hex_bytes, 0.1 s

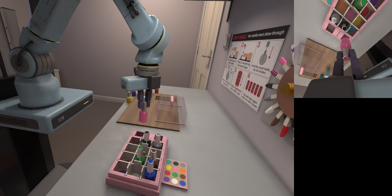R 7 176 412, 0 100 -1, -82 -1 -57, 14. Base. Camera 342, 2 36 93, 100 -6 0

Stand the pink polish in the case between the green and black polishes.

8B6866880800800800FE6800800800
